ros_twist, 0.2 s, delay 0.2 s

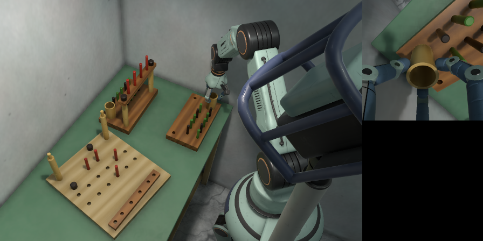R 328 -412 102, -1 0 -100, 94 34 0, 39, tips 0 -28 146, 24 14 146, -22 13 146. Camera 98 601 1207, 21 -58 -78, -90 -42 7

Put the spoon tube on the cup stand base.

twist: {linear: {x: 0.002, y: -0.005, z: -0.027}, angular: {x: 0.03, y: 0.03, z: 0.00}}
gripper: {position: 0.025}
thumb: {thumb_x: 0.000, thumb_y: 0.000, thumb_z: 0.000}
index: {index_x: 0.000, index_y: 0.000, index_z: 0.000}
middle: {middle_x: 0.000, middle_y: 0.000, middle_z: 0.000}
